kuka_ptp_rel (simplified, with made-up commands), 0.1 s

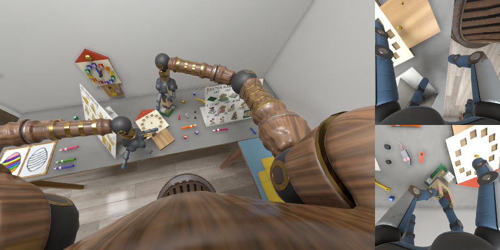R joints 19 70 -86 83 69 -87 13, 733 21 169, 4 5 -100, 64 77 6, 14, tips 0 -16 179, 115 0 177, 0 18 179, -116 0 177. L joints 59 83 -124 137 59 -73 131, 413 221 103, 0 0 -100, -68 -73 0, 80, tips 0 49 179, 143 0 160, 0 -50 179, -146 0 158. Torso joints 390. Base. Camera 103 -10 857, 48 -9 -87, -18 -98 0

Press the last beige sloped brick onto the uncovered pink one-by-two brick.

R: GRIP(20.5)
R: SET_thumb({thumb_x 0.0, thumb_y -2.3, thumb_z -0.1})
R: SET_middle({middle_x 0.0, middle_y 2.4, middle_z -0.3})
L: GRIP(79.0)
